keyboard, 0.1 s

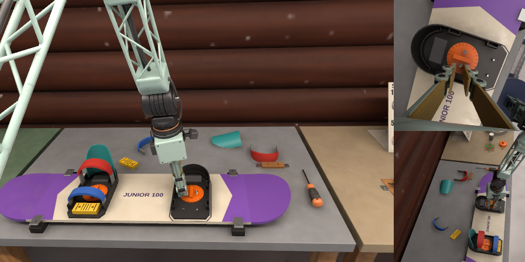R -72 644 712, 11 99 6, 13 5 -99, 19. Camera 717, -2 51 86, 100 3 0

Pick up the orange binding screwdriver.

> r1 x1
